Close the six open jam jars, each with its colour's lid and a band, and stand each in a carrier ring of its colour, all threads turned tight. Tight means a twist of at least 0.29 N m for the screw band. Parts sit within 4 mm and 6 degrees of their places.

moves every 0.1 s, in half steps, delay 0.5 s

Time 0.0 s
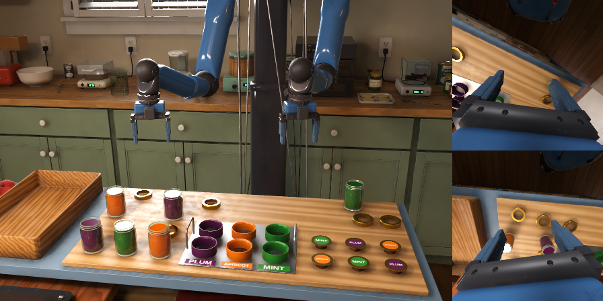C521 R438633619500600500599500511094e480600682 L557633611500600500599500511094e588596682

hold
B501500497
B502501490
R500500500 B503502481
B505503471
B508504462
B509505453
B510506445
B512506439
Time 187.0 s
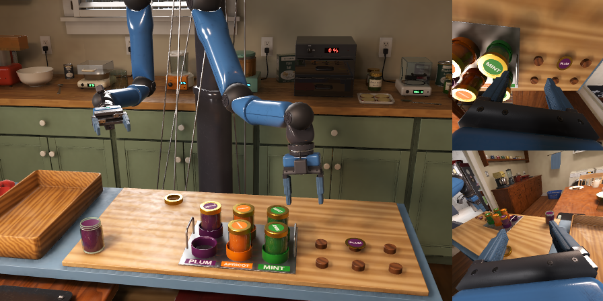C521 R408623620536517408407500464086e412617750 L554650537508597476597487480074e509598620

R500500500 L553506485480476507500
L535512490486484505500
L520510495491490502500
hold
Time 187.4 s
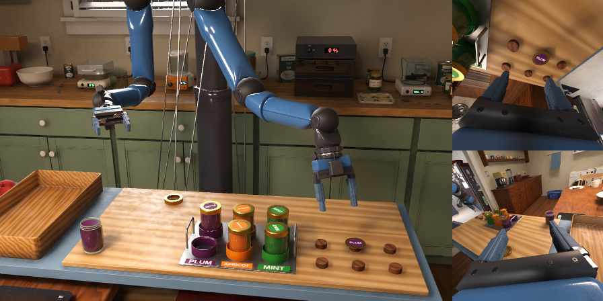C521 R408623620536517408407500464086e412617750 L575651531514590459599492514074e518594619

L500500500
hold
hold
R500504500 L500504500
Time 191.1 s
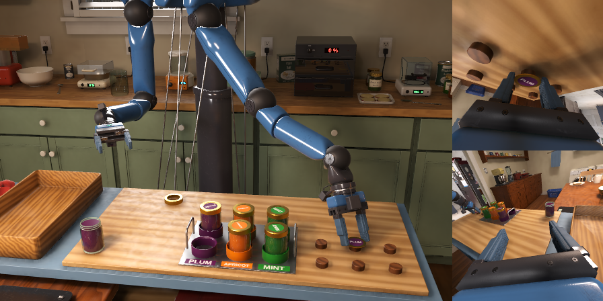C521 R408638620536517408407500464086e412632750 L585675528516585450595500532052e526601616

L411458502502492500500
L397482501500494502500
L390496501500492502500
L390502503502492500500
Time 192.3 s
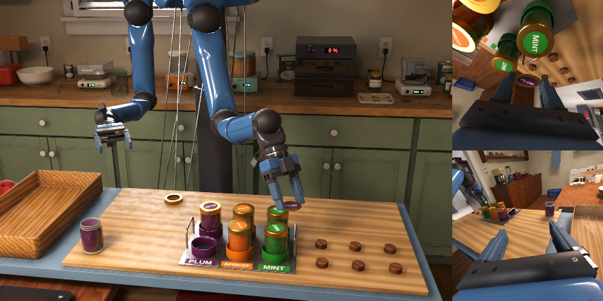C521 R408638620536517408407500464086e412632750 L538649530525586455587501549052e498621628

L394500504500492500500
L392500504500492500500
L392502504500492502500
L394502502500492502500
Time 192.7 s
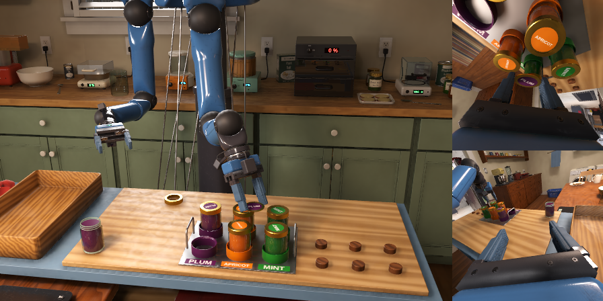C521 R408638620536517408407500464086e412632750 L514649530528586457584500554052e488624631

L394500504500492500500
L394500504500492500500
L394500504500492500500
L392500504500492500500
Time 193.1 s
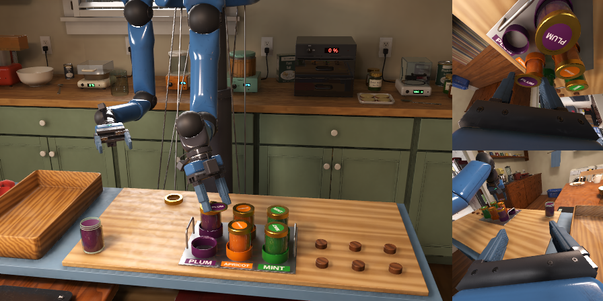C521 R408638620536517408407500464086e412632750 L490649531531585458581500559052e480624631

L392500504500492500500
L394500504500494500500
L394500504500494502500
L394500504500492502500
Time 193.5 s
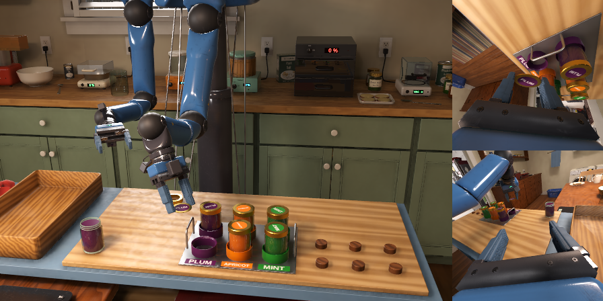C521 R408638620536517408407500464086e412632750 L466650531534585460576500565052e471623629

L394500504500492500500
L396500503500492500500
L408502504500494500500
L420504505500496502500
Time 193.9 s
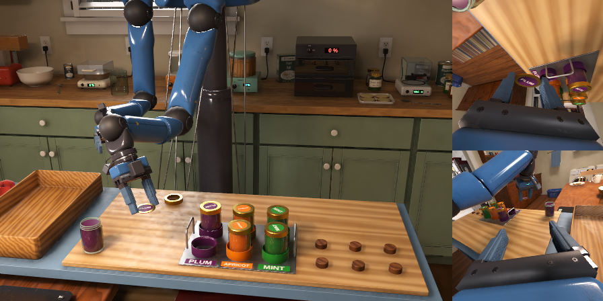C521 R408638620536517408407500464086e412632750 L442650532537585462572500569052e459617624

L442508502500496502500
L461510500
L481508501500498500500
L496504501
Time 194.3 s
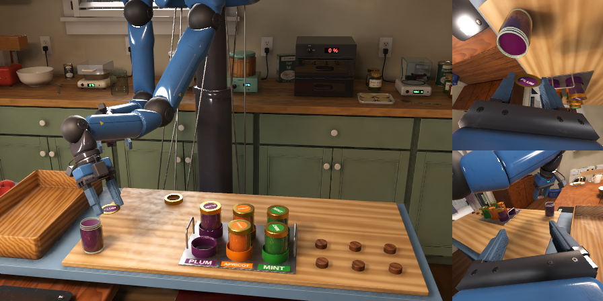C521 R408638620536517408407500464086e412632750 L419650532539585464568500574052e445608618

L500502500
hold
hold
hold
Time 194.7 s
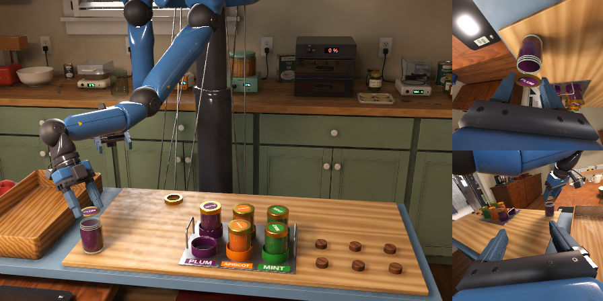C521 R408638620536517408407500464086e412632750 L407652533540585465566500575052e436598614

hold
L502512500500502502500
L502524500
L502524500
L500518500
L500510500
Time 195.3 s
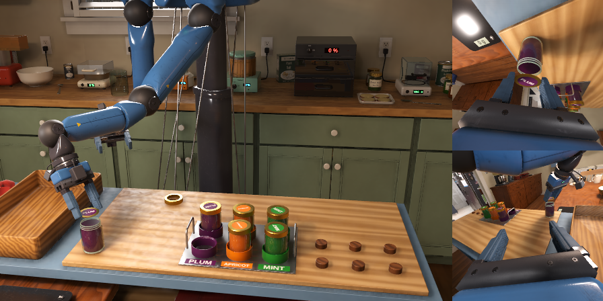C521 R408638620536517408407500464086e412632750 L407653533540585465565500576052e435597614

hold
hold
hold
L502504499500500500526
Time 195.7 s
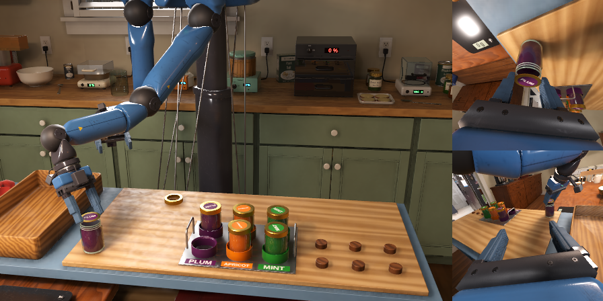C521 R408638620536517408407500464086e412632750 L407657533540585465566500575052e436598614

hold
hold
hold
hold
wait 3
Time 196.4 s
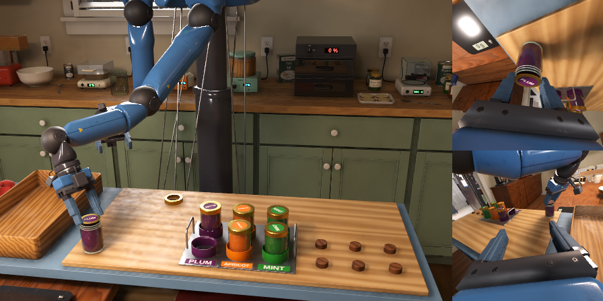C521 R408638620536517408407500464086e412632750 L407658533539585464566501575052e436598614

L502484507501496504500
L510462519501488511500
L529462540500480516500
L549484568501476521500
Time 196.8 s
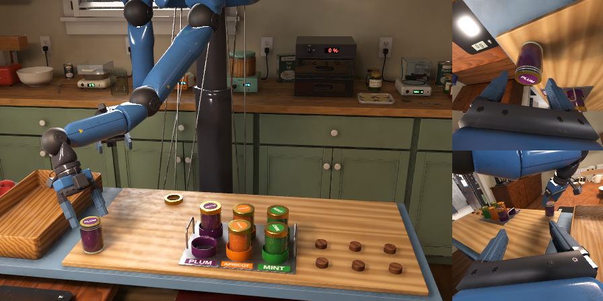C521 R408639620536517408407500464086e412633750 L408659533539585465566501575078e436598614

L561506586503472521500
L562520588503470521500
L560526587505470522500
L560528587507470520500
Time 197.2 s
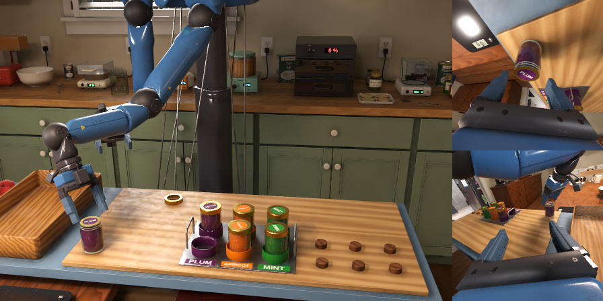C521 R407638620536517408407500464086e412632750 L408654535537586466563503578078e438601616

L561530586508468518500
L562530588508468518500
L562528588507468520500
L560528587505468520500
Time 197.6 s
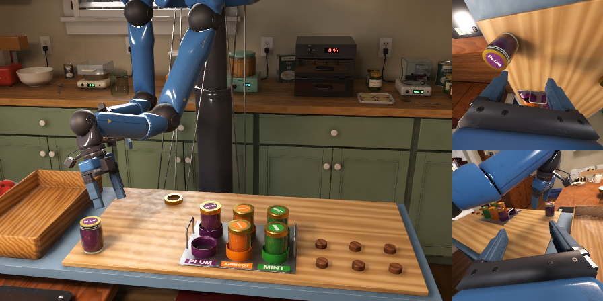C521 R408638620536517408407500464086e412632750 L420654551528592473545512589078e451617628

L560528587508468517500
L559526585511470515500
L554526580513472514500
L546524569512474511500
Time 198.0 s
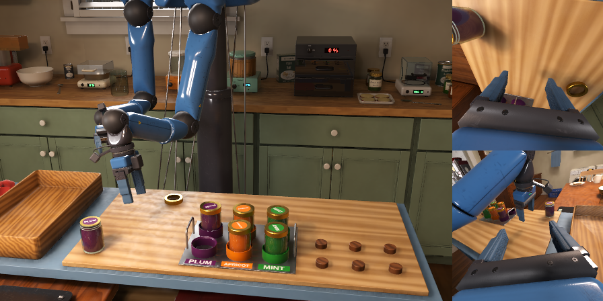C521 R408639620536517408407500464086e412632750 L433660571518597483521513597078e465627644

L538522555508480508500
L528522538507486506500
L515516522505490503500
L506508510
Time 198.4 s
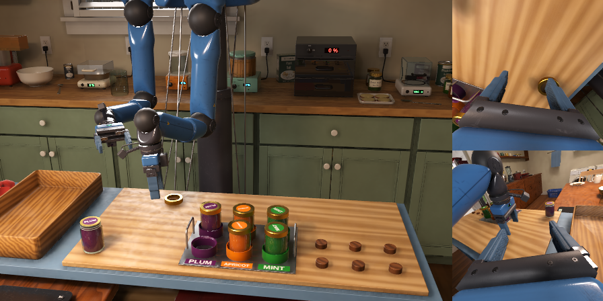C521 R408638620536517408407500464086e412632750 L446666590507599491496509600078e478632662

hold
L500500500500500500500
hold
hold
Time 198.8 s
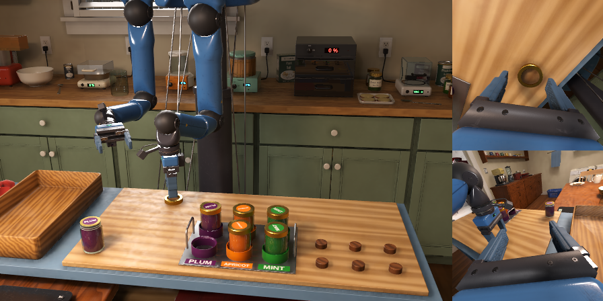C521 R408638620536517408407500464086e412632750 L454671603500600499480501598078e485632674

L498516500
L496532499
L498534500
L498526500
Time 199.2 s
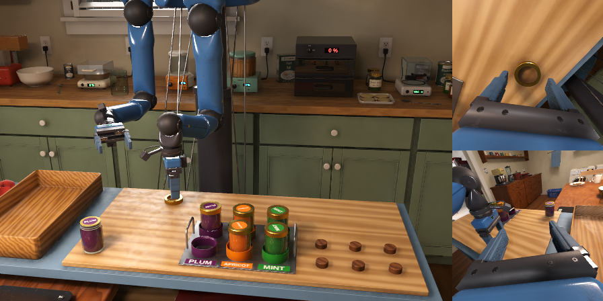C521 R408639620536517408407500464086e412632750 L455672604500600500478500597078e485632676

L500514500
hold
hold
hold
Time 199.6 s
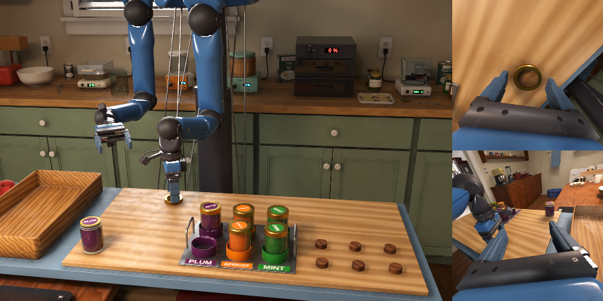C521 R408638620536517408407500464086e412632750 L455677604500600500478500597078e485632676

L500500500500498500460
L500500500500498500460
L500500500500500500460
hold
L500498500500500500460
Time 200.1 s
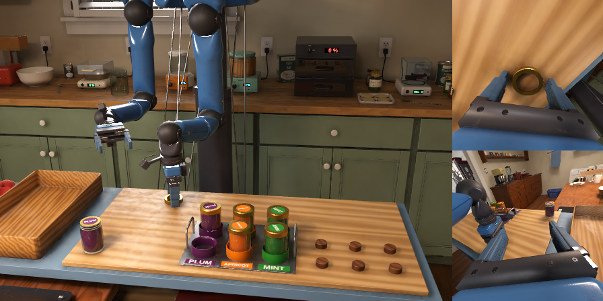C521 R408638620536517408407500464086e412632750 L455679604500600500478500597078e486632676

L500498500500500500490
L492490490500498500490
L480472472500492500490
L467462450500486500500
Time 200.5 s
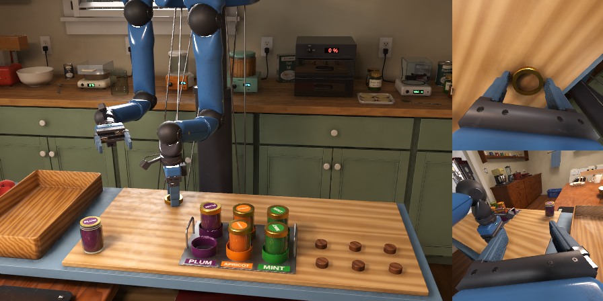C521 R408638620536517408407500464086e412632750 L455680604500600500477500597065e486632677

L452464430500482500500
L444466418500480500500
L443466415500480500500
L442466417500480500500
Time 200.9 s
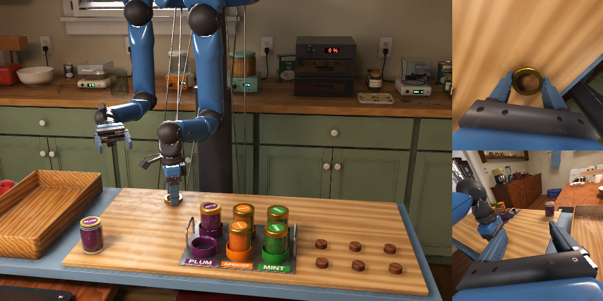C521 R408638620536517408407500464086e412632750 L454679603500600500476500597059e485632675

L442466417500480502500
L442466417500480502500
L443466415500480500500
L443466415498480500500
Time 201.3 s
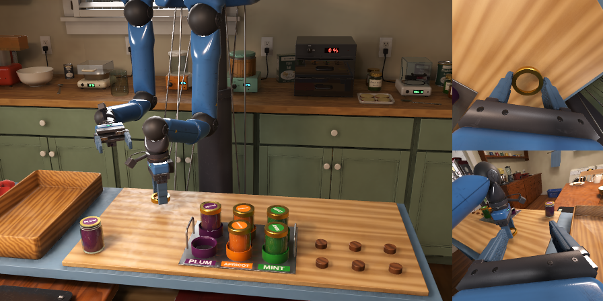C521 R408638620536517408407500464086e412632750 L445671588500600500464500593059e477632658

L442468417498478501500
L444468418498480501500
L444466418498480500500
L449468425500482500500
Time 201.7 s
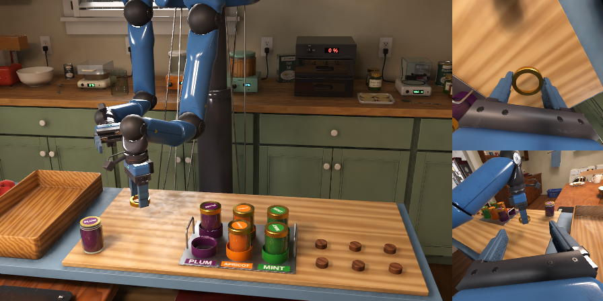C521 R408638620536517408407500464086e412632750 L432664570500600501450499586059e467626638

L455474435500484502500
L464484448498486501500
L474496463498490501500
L485504478
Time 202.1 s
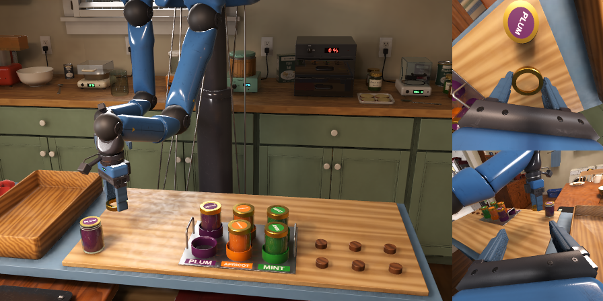C521 R408639620536517408407500464086e412632750 L419657551500600500437500577059e456614620

L494508490500498500500
hold
L500502500
hold
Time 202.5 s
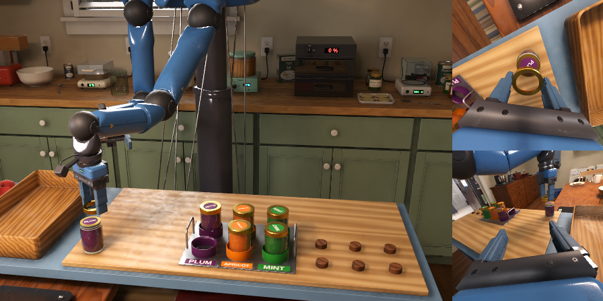C521 R408639620536517408407500464086e412632750 L409651536500600501427500569059e448598606

hold
hold
hold
hold
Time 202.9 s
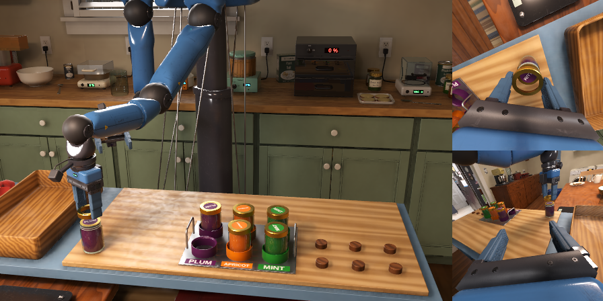C521 R408639620536517408407500464086e412632750 L407652533500600500425500567059e446593603

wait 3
L500516502
L497532503498500500500
L498534501
L500528500
L500516500
hold
hold
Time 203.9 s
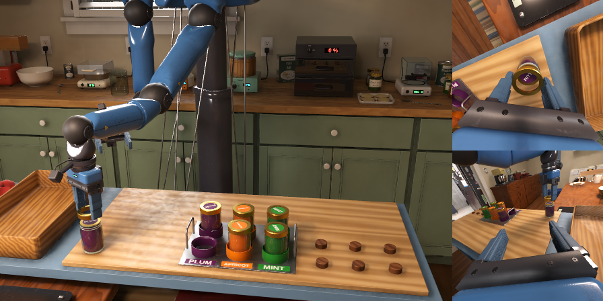C521 R408638620536517408407500464086e412632750 L407654533500600501425500567059e446593603

hold
L500502500500506500500
L500502500500536500500
L500504500500568500500
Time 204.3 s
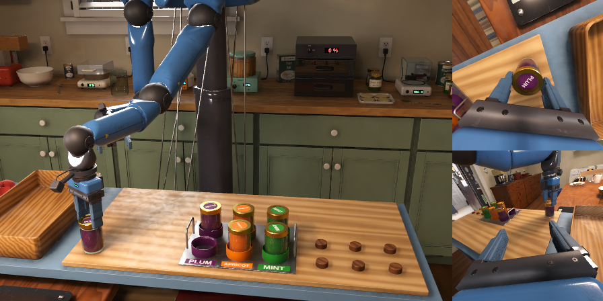C521 R408638620536517408407500464086e412632750 L407660533500600500425500567059e445593603

L500504500500582500500
L500504500500586500500
L500504500500586500500
L500504500500584500500
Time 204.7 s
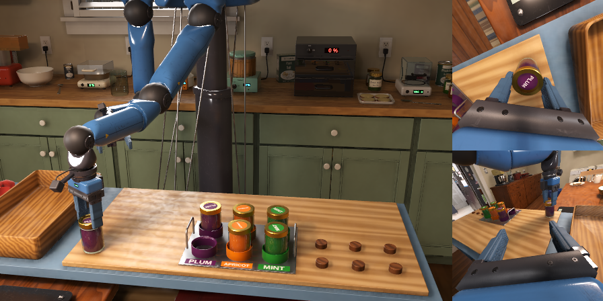C521 R408638620536517408407500464086e412632750 L407660533500600500427500568059e446593603

L500504500500584500500
L500504500500586500500
L500504500500584500500
L500504500500584500500
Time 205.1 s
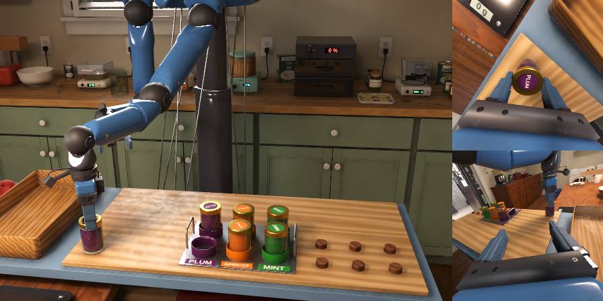C521 R408638620536517408407500464086e412632750 L407660533500600500475500597059e446593603

L500504500500586500500
L500504500498586500500
L500506500498584500500
L500506500500584500500
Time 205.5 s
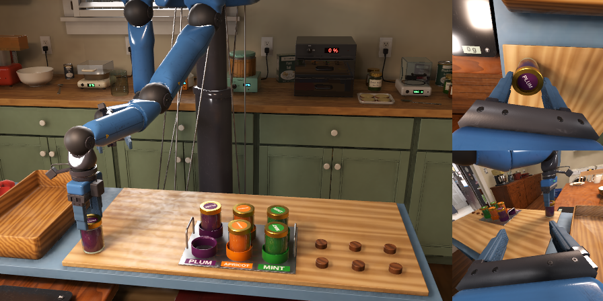C521 R408638620536517408407500464086e412632750 L407660533500600500538500592059e446593603

L500504500500586500500
L500504500500586500500
L500506500500584500500
L500506500500584500500
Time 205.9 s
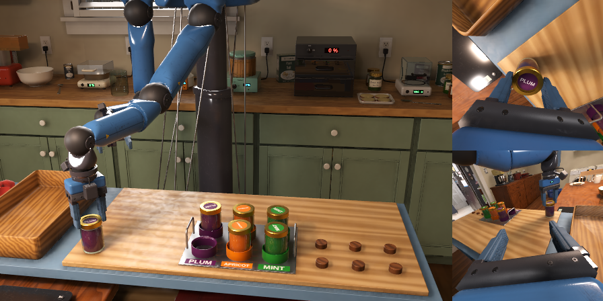C521 R408638620536517408407500464086e412632750 L407660533500600500586500551059e446593603

L500504500500586500500
L500504500500586500500
L500504500500584500500
L500504500498584500500
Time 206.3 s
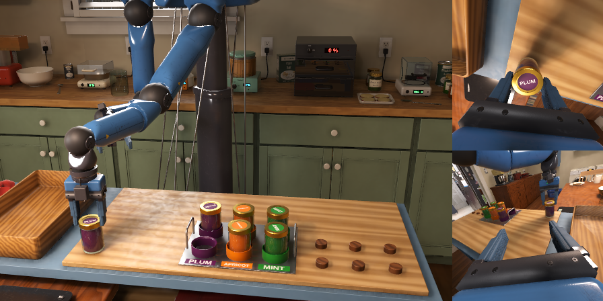C521 R408638620536517408407500464086e412632750 L407660533500600500599500489059e446593603

L500504500498584500500
L500506500499586498500
L500506500499586498500
L502504500500584500500
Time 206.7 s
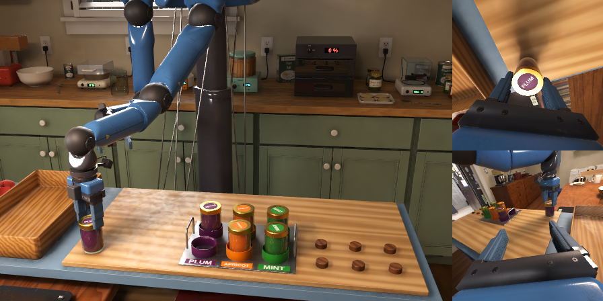C521 R408638620536517408407500464086e412632750 L407661533500600500573500431059e446593603

L502506500500584500500
L502506500499584498500
L502506500499584498500
L502506499500586500500
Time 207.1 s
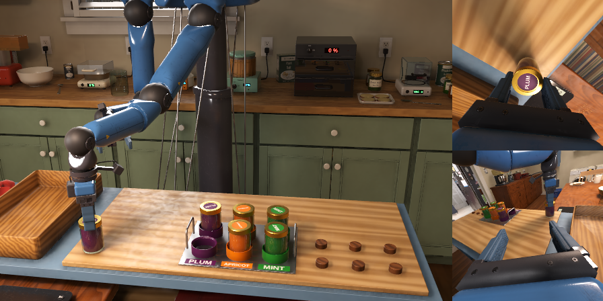C521 R408638620536517408407500464086e412632750 L407661533500600500517500401059e446593603

L502504499500586500500
L502504500498584500500
L502506500498584500500
L502506500498586500500
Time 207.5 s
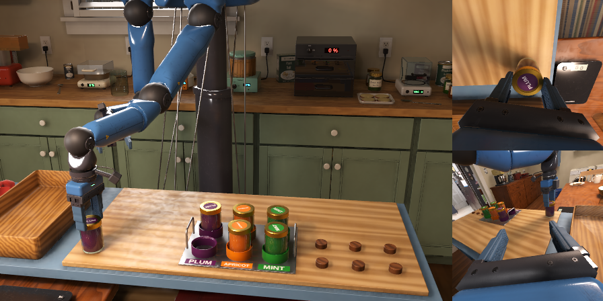C521 R408638620536517408407500464086e412632750 L407661533500600500455500411059e445593603

L502506499500586500500
L502504499500584498500
L502504500500562500500
L502504499498528500500
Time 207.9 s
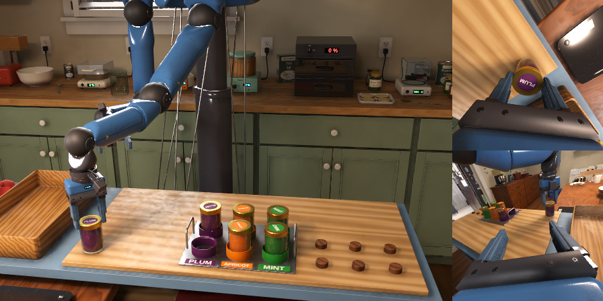C521 R408638620536517408407500464086e412632750 L407661533500600500410500456059e446593603

hold
hold
R500498498 L500502498500500500500
R500490498e499490498 L500492498e500490500
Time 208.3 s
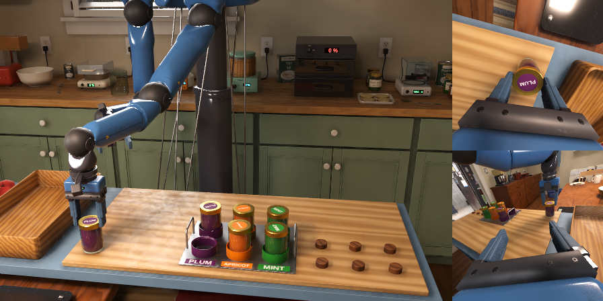C521 R408638620536517408407500464086e412632750 L407661533500600500402500519059e445592602

R500474498e500472498 L500476498e500474500
R500458500e500460498 L500456498e500462500
R501448504e500458498 L501444502e502460500
R501450504e500458500 L501444504e501462502
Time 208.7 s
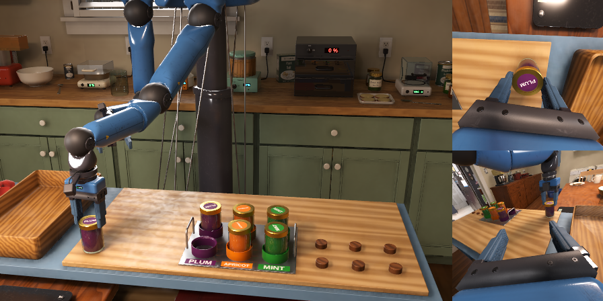C521 R408638620536517408407500464086e412632750 L407661534500600500405500531059e446593603

R501458502e500458500 L500452502e500458500
R500468500e500460500 L500466500e499456498
R500484500e500472500 L500482500e499470498
hold
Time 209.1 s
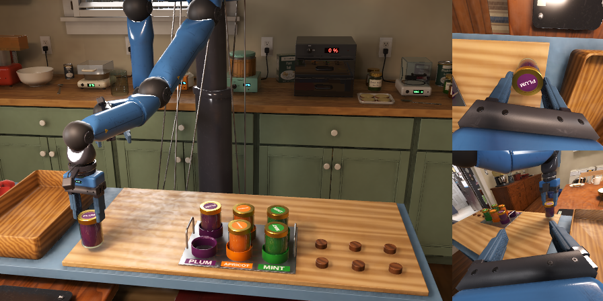C521 R407631619536517408407500464086e412628749 L407655533500600500405500531059e446588603

hold
hold
hold
L508482517500472500500
